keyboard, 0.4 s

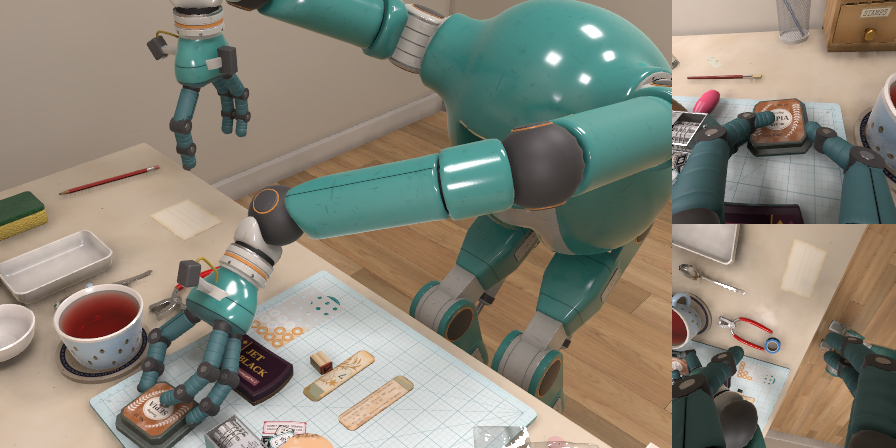R -168 410 825, 0 100 0, 42 0 91, 90, tips 0 -54 146, 12 53 147, -12 53 147. L -187 561 519, -50 53 -68, -75 13 65, 45, tips 0 31 145, 12 -18 144, -12 -43 147. Camera 590, 0 55 83, 100 1 0

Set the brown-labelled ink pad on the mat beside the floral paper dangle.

R> d12 f1 s16 x12 thumb 0 5 0 index 0 -4 0 middle 0 -4 0 L> d12 r35 w10 e3 x45 thumb 0 -27 -13 index 0 19 -7 middle 0 20 -9
